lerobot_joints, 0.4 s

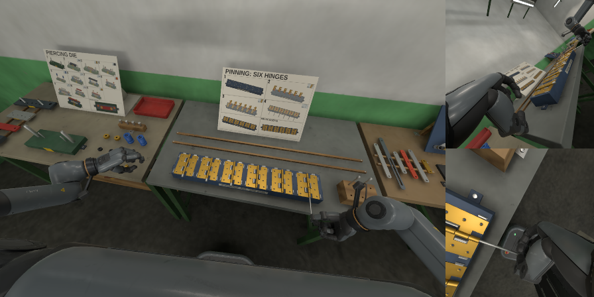R joints -32 57 2 111 -106 75 -71, 298 -284 42, 14 82 -56, -28 -51 -81, 0, tips 17 35 107, 25 54 109, 6 45 64, -13 42 57. L joints 12 89 -70 91 29 57 27, 438 370 95, 37 -52 -77, -45 63 -64, 15, tips 17 -24 108, 26 -68 109, 6 -44 75, -13 -40 67. Torso joints 780. Base. Head 6 54. Camera 122 8 676, 59 6 -81, 10 -99 0
{"right_j1.pos": -32.2, "right_j2.pos": 56.5, "right_j3.pos": 2.0, "right_j4.pos": 111.0, "right_j5.pos": -106.3, "right_j6.pos": 74.9, "right_j7.pos": -71.4, "right_grip.pos": 0, "right_thumb_x.pos": 16.6, "right_thumb_y.pos": 35.3, "right_thumb_z.pos": 107.2, "right_index_x.pos": 24.5, "right_index_y.pos": 53.6, "right_index_z.pos": 109.0, "right_middle_x.pos": 5.6, "right_middle_y.pos": 45.1, "right_middle_z.pos": 63.8, "right_ring_x.pos": -13.5, "right_ring_y.pos": 42.0, "right_ring_z.pos": 57.0, "left_j1.pos": 11.7, "left_j2.pos": 88.8, "left_j3.pos": -70.1, "left_j4.pos": 91.1, "left_j5.pos": 28.5, "left_j6.pos": 57.2, "left_j7.pos": 26.8, "left_grip.pos": 16, "left_thumb_x.pos": 16.9, "left_thumb_y.pos": -24.4, "left_thumb_z.pos": 107.8, "left_index_x.pos": 25.9, "left_index_y.pos": -68.0, "left_index_z.pos": 109.3, "left_middle_x.pos": 5.6, "left_middle_y.pos": -43.9, "left_middle_z.pos": 74.6, "left_ring_x.pos": -13.1, "left_ring_y.pos": -40.2, "left_ring_z.pos": 66.5, "t1.pos": 780.4, "forward.pos": 0.0, "left.pos": 0.0, "turn_left.pos": 0.0, "pan.pos": 5.7, "tilt.pos": 53.9}

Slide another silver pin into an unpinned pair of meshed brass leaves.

{"right_j1.pos": -19.7, "right_j2.pos": 55.8, "right_j3.pos": -2.4, "right_j4.pos": 103.0, "right_j5.pos": -105.7, "right_j6.pos": 80.1, "right_j7.pos": -70.8, "right_grip.pos": 1, "right_thumb_x.pos": 18.0, "right_thumb_y.pos": 41.3, "right_thumb_z.pos": 104.9, "right_index_x.pos": 23.5, "right_index_y.pos": 45.6, "right_index_z.pos": 104.0, "right_middle_x.pos": 5.6, "right_middle_y.pos": 45.1, "right_middle_z.pos": 63.8, "right_ring_x.pos": -13.5, "right_ring_y.pos": 43.0, "right_ring_z.pos": 56.0, "left_j1.pos": 11.7, "left_j2.pos": 88.6, "left_j3.pos": -70.2, "left_j4.pos": 90.8, "left_j5.pos": 28.5, "left_j6.pos": 57.3, "left_j7.pos": 26.8, "left_grip.pos": 16, "left_thumb_x.pos": 16.9, "left_thumb_y.pos": -23.7, "left_thumb_z.pos": 108.6, "left_index_x.pos": 25.8, "left_index_y.pos": -68.1, "left_index_z.pos": 109.3, "left_middle_x.pos": 5.6, "left_middle_y.pos": -44.3, "left_middle_z.pos": 74.3, "left_ring_x.pos": -13.3, "left_ring_y.pos": -40.2, "left_ring_z.pos": 66.6, "t1.pos": 781.6, "forward.pos": 0.1, "left.pos": 0.0, "turn_left.pos": 0.0, "pan.pos": 5.9, "tilt.pos": 53.9}
